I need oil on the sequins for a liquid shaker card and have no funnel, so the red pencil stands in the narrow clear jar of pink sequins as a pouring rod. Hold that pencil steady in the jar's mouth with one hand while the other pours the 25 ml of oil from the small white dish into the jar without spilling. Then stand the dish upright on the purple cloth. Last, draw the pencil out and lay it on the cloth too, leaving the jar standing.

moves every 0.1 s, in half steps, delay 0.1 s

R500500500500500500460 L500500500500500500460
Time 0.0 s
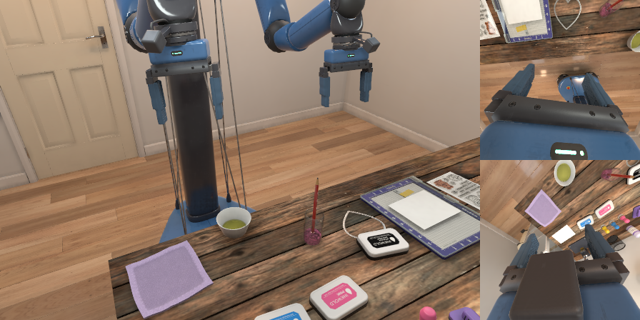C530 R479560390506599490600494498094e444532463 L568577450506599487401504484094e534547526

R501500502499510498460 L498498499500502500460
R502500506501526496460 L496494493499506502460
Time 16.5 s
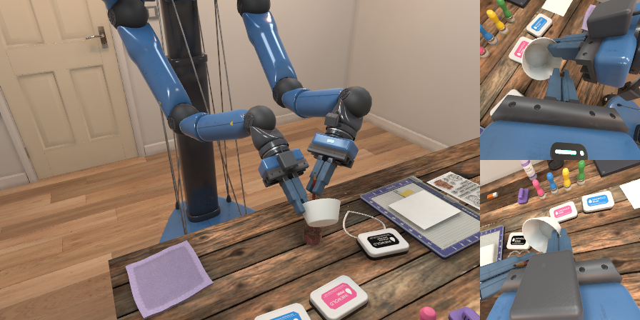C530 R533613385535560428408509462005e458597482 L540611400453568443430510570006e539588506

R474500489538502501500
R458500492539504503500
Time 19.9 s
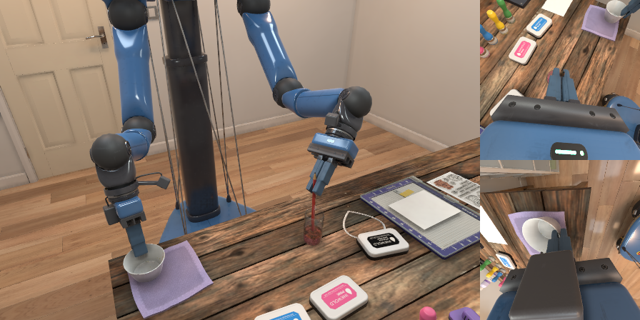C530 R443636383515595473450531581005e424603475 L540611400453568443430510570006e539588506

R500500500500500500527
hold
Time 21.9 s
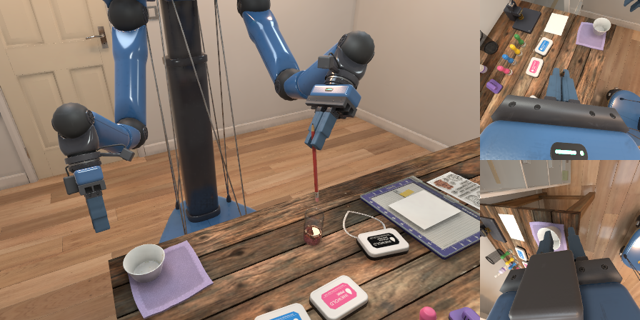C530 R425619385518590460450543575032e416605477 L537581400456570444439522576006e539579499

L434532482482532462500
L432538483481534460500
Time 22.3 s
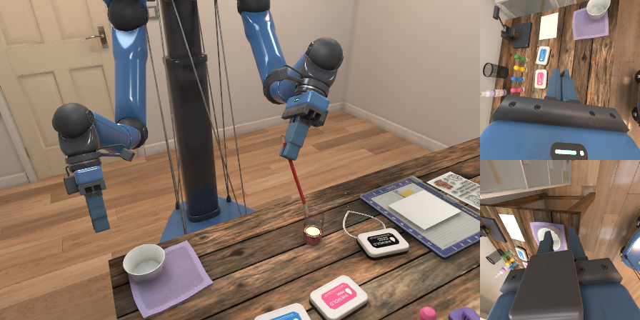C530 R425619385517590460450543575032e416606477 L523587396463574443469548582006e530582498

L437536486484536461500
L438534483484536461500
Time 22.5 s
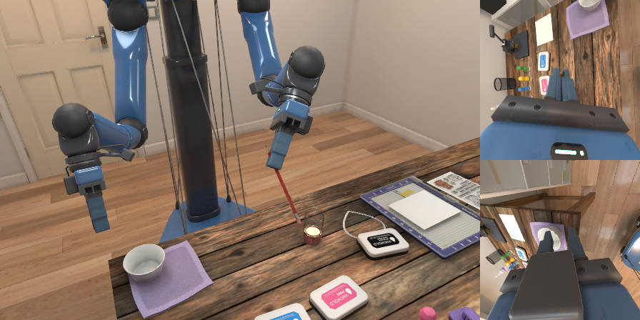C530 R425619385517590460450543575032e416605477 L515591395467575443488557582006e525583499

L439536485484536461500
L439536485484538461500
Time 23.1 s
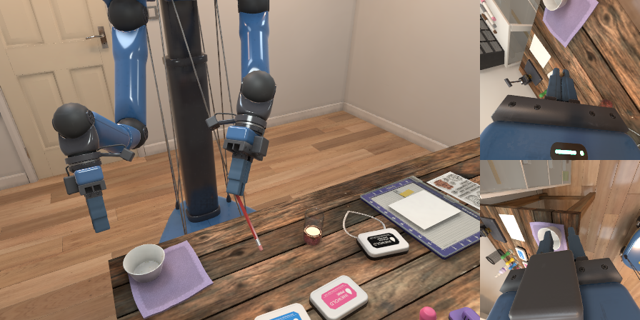C530 R425619385517590460450543575032e416605477 L495603390476577441548562562006e512585499

L448540487486538462500
L450538486486538462500
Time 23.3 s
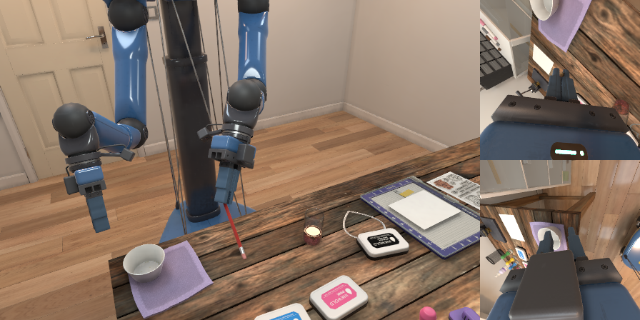C530 R425619385517590460450543575032e416605477 L489608388478577440565557549006e508585500

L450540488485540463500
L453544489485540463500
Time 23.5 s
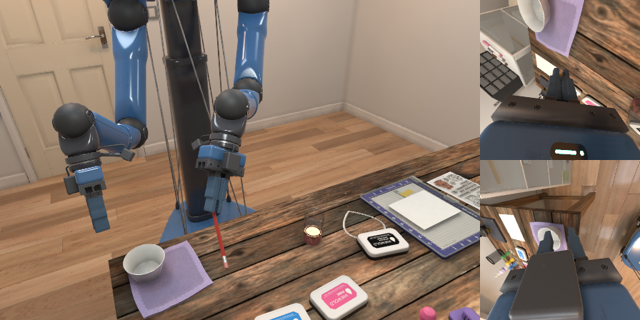C530 R425619385517590460450543575032e416605477 L483612386480577439580549536006e505585500

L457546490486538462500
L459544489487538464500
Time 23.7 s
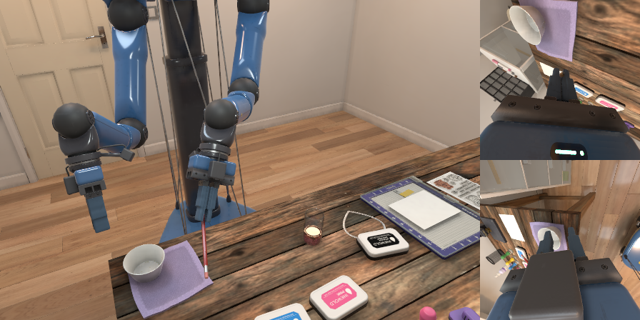C530 R425619385517590460450543575032e416606477 L478618385482576437590538520006e502585500

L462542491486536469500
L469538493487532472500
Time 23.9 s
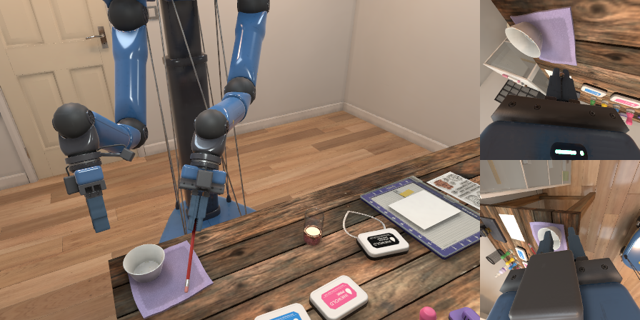C530 R425619385517590460450543575032e416605477 L473623384483575436597526504006e500584500

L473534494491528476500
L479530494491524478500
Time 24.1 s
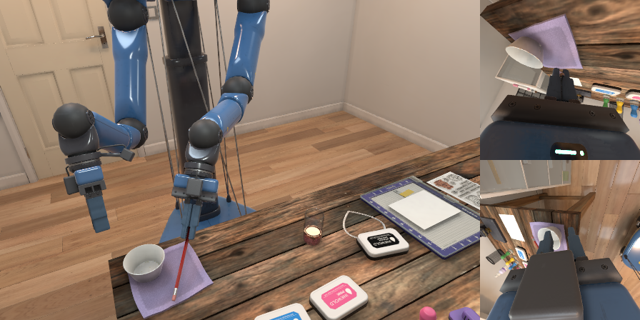C530 R425619385517590460450543575032e416606477 L469627383483573434598515491006e498583500

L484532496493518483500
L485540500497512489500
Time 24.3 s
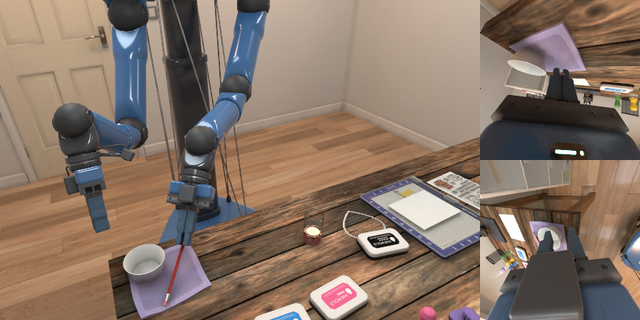C530 R425619385517590460450543575032e416605477 L467630382483572433598506481006e497582499

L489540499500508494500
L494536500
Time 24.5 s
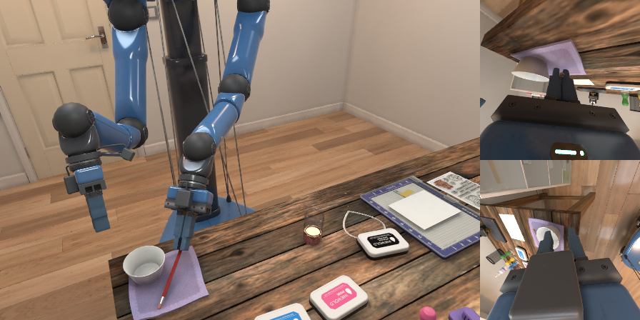C530 R425619385517590460450543575032e416605477 L465634382483571432597500476006e496581499

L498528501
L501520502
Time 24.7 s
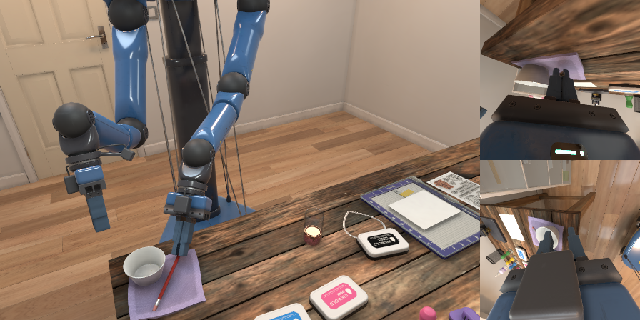C530 R425619385517590460450543575032e416605477 L465638382482571431597499475006e495579497

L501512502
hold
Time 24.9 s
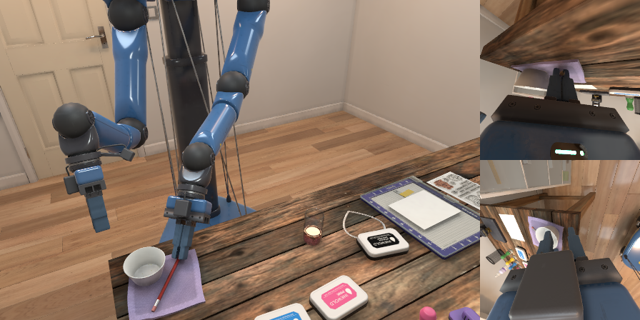C530 R425619385517590460450543575032e416606477 L464639382482570431597499474006e495578497

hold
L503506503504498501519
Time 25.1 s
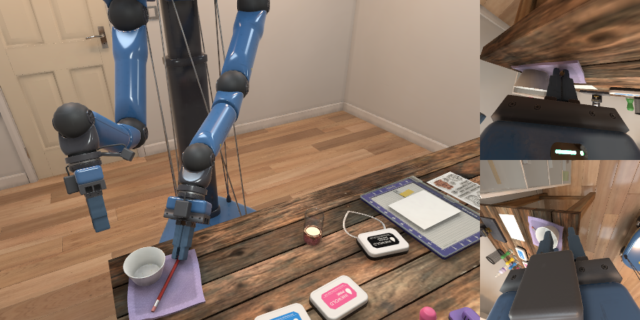C530 R425619385517590460450543575032e416605477 L464640382482570431597500474005e495578496

hold
hold
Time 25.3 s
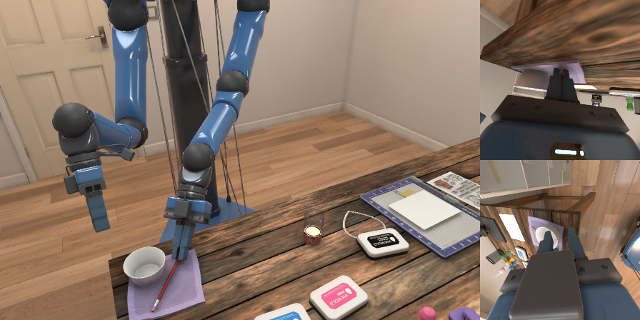C530 R425619385517590460450543575032e416605477 L464640382482570431597500475005e495578497

L501504502506500498500
hold
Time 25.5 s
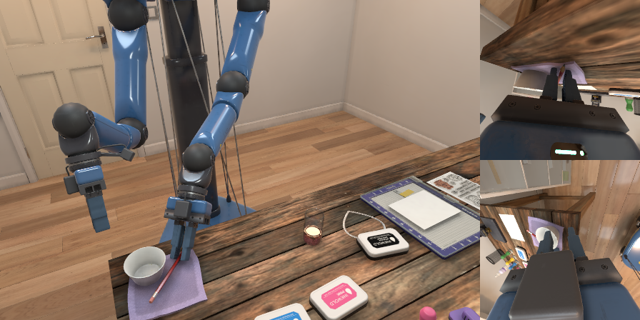C530 R425619385517590460450543575032e416606477 L464640382482571431597500475022e495578497

hold
hold
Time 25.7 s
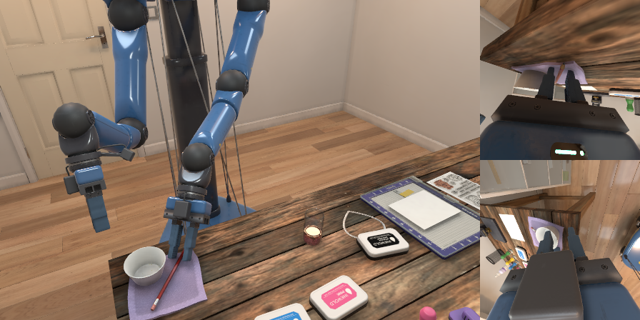C530 R425619385517590460450543575032e416605477 L464640382483571432597499475024e495577496

L504490513
L508476527
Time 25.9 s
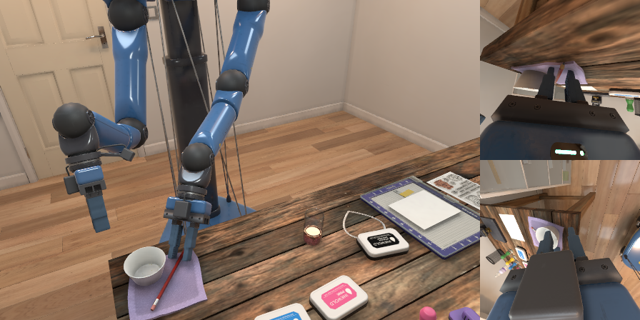C530 R425619385517590460450543575032e416605477 L464640382483572432597499475024e494577496

L512462540
L514452552
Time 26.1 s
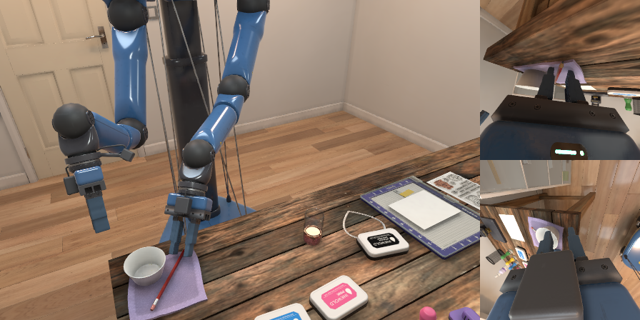C530 R425619384518590460450543575032e416606477 L465638385483572433597500475024e496584500

L515452562
L516452566
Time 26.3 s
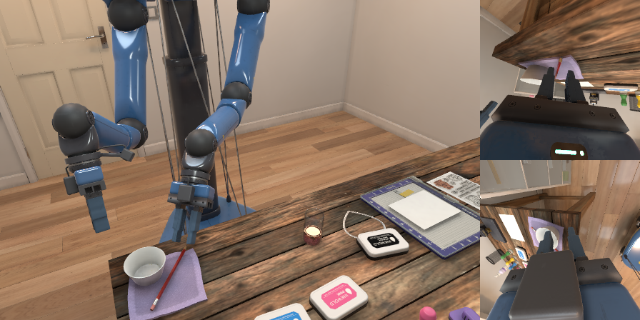C530 R425619384518590460450543575032e416605477 L467633390483572433597500475024e497591507

L516460560
L511472545
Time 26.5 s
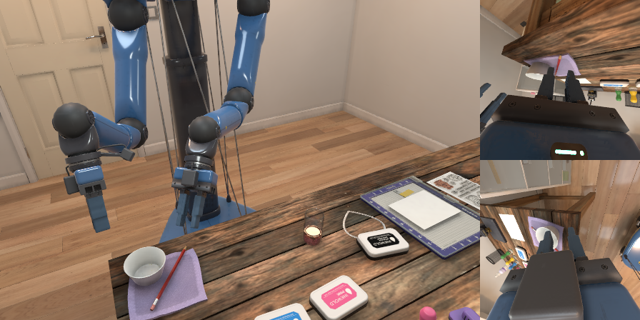C530 R425619385518590460450543575032e416605477 L469627398483572433597500475024e499597513

L506484525
hold
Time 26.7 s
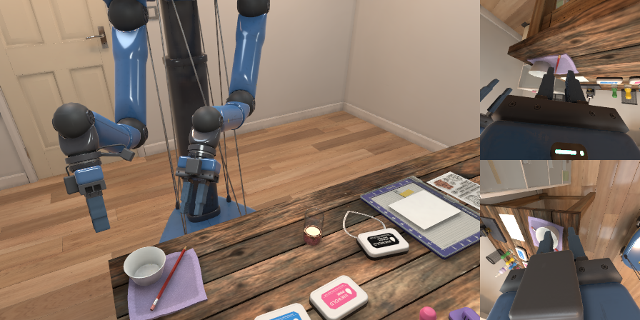C530 R425619385518590460450543575032e416605477 L470624403483572433597500475024e500600517

hold
hold
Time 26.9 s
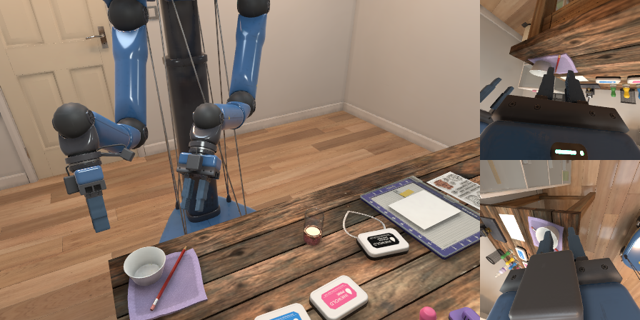C530 R425619385517590460450543575032e416605477 L470623404483572433597500475024e500601518

hold
hold
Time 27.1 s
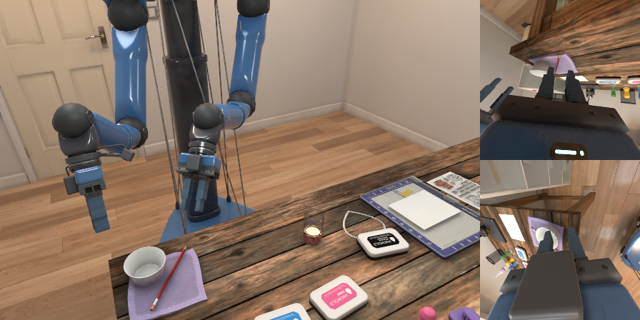C530 R425619384517590460450543575032e416605477 L470623404483572433597500475024e500601518

hold
hold
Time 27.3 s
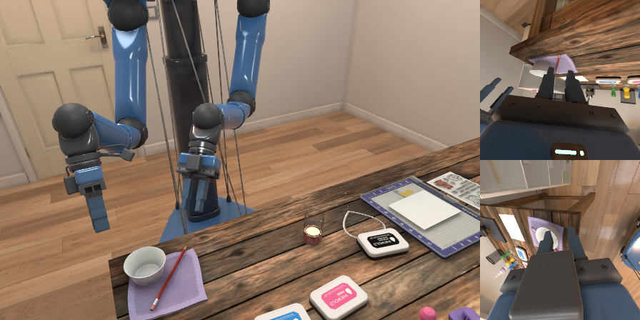C530 R425619385517590460450543575032e416605477 L470623404483572433597500475024e500601518

hold
hold
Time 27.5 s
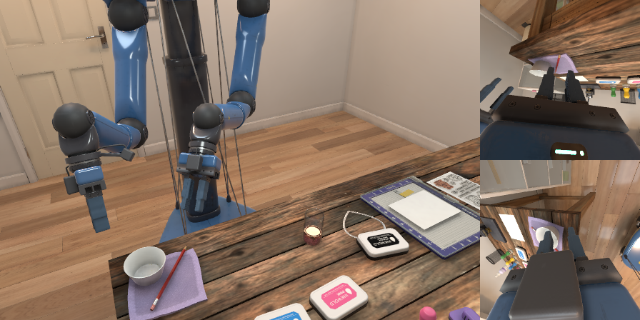C530 R425619385517590460450543575032e416605477 L470623404483572433597500475024e500601518

hold
hold
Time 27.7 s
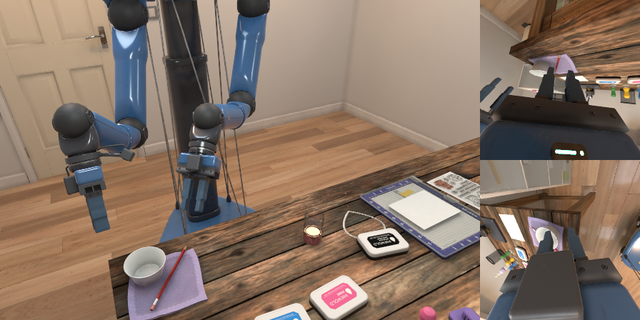C530 R425619385517590460450543575032e416605477 L470623404483572433597500475024e500601518

hold
hold
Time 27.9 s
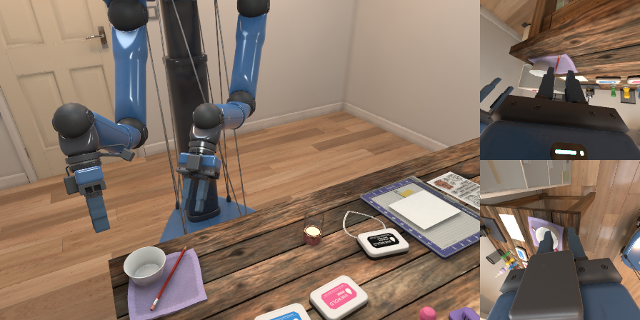C530 R425619385517590460450543575032e416605477 L470623404483572433597500475024e500601518

hold
hold
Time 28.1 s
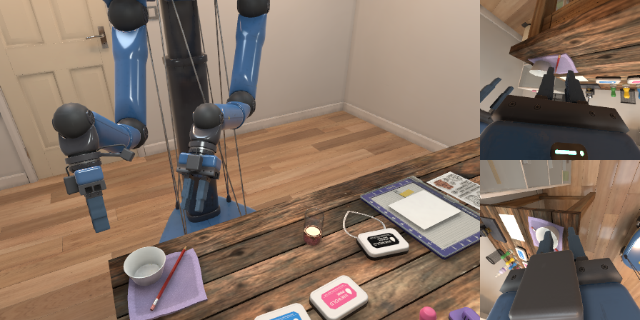C530 R425619385517590460450543575032e416605477 L470623404483572433597500475024e500601518

hold
hold
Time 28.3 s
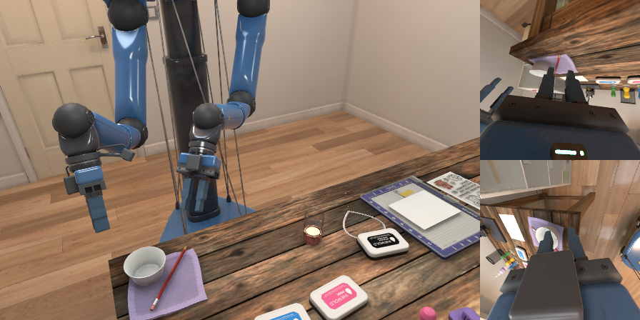C530 R425619385517590460450543575032e416605477 L470623404483572433597500475024e500601518

done
